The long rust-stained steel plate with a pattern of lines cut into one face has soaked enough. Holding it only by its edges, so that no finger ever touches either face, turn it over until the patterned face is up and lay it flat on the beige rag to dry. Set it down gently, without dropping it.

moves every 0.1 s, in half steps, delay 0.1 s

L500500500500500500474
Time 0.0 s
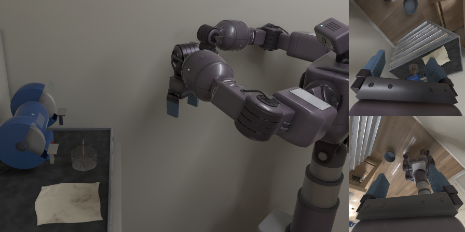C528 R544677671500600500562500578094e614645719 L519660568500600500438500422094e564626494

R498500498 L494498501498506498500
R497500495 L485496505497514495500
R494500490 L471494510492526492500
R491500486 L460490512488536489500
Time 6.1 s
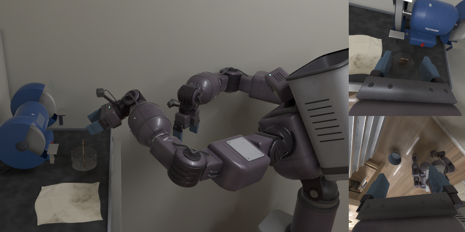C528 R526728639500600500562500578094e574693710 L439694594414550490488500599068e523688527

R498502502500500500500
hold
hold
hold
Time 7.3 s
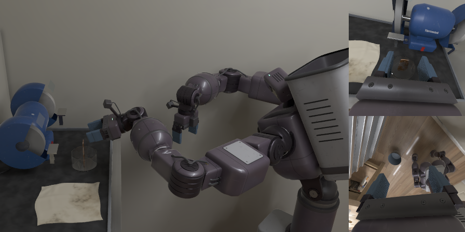C528 R526728639500600500562500578094e574694710 L438702594404527489489500599058e524696524

L502536500496502534500
L500530500498500528500
L500518502498500520500
L500512500499502512500
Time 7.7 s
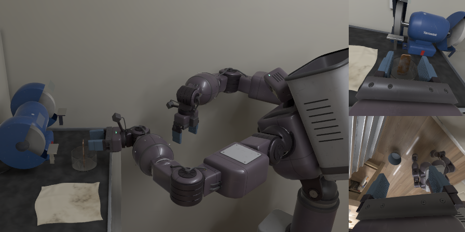C528 R526728639500600500562500578094e574694710 L438709594401504489489500599058e525702523

L500506500
L500504500
R500502500
hold
hold
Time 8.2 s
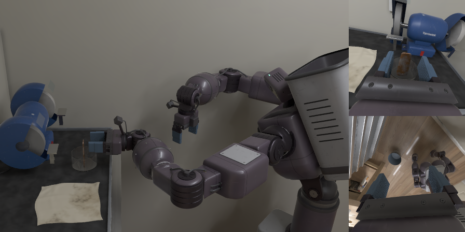C528 R526728639500600500562500578094e574694710 L438710594400500490490499600058e525704523

hold
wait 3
L494506499498498500491
L486512497498496500500
L480514498
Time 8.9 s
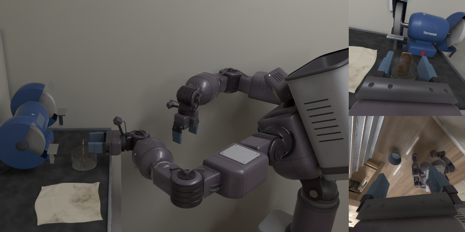C528 R526728639500600500562500578094e574694710 L437711594401500489489500599058e524704523

L478518497500496500500
L482516498
L486510499500498500500
L492506498
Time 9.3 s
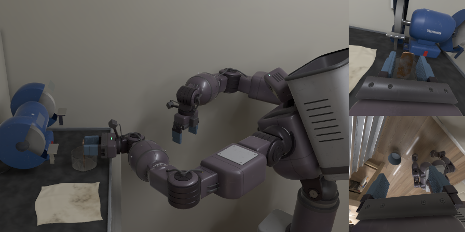C528 R526728639500600500562500578094e574694710 L432715594401500486486500599049e522707525

hold
hold
L500500500500500500460
L500500500500500500460
L500500500500500500460
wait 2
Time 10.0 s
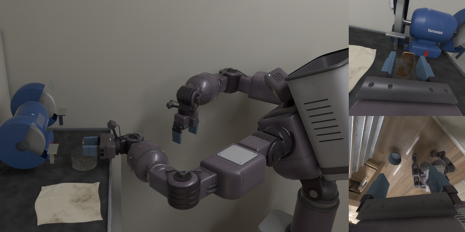C528 R526728639500600500562500578094e574694710 L432715593401500486486500599049e522708525

L500500500500500500462
hold
hold
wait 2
L498482500
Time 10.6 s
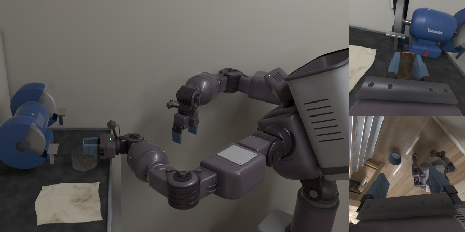C528 R526728639500600500562500578094e574694710 L432715593401500486486500599032e522708525

L498464500
L500446500501500496500
L499444496502500490500
L496456483503500476500
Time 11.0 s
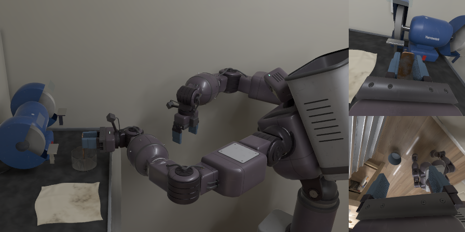C528 R526728639500600500562500578094e574694710 L432706593401502487487500599032e522703525

L494476472505498460500e510476490
L496490464506500454500
L495498460507500452500
L494508454507500452500
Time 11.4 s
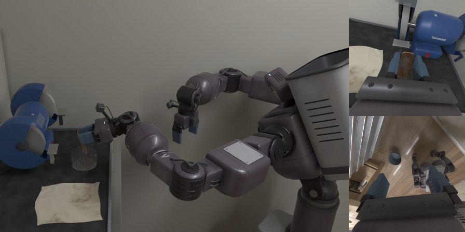C528 R526728639500600500562500578094e574694710 L431702587406531487487500599032e525697523

L495510452506498454500
L496514446507498452500
L494516443507500452500
L495520441507500452500
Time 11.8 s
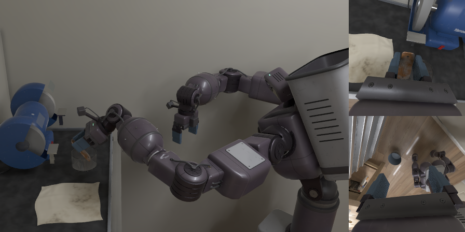C528 R526728639500600500562500578094e574694710 L430704576423563489486500599032e526697522

L493524439507500452500
L494526437507500452500
L496528438506498456500
L497524452504498466500
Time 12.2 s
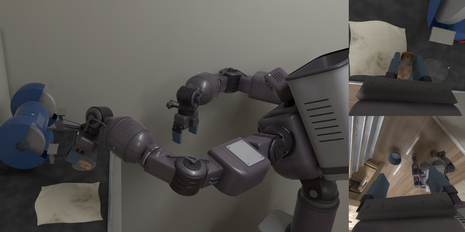C528 R526728639500600500562500578094e574694710 L428710562451587493487500599032e525693524

L499518469503500478500
L499516475502500482500
L499518475502500484500
L497514477502500484500
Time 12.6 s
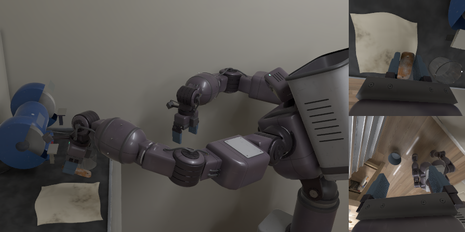C528 R526728639500600500562500578094e574694710 L428715554468595496486500599032e523686527

L498514475502500484500e492476517
L498512473504500484500e489506512
L499520475502500484500
L497524477502500484500
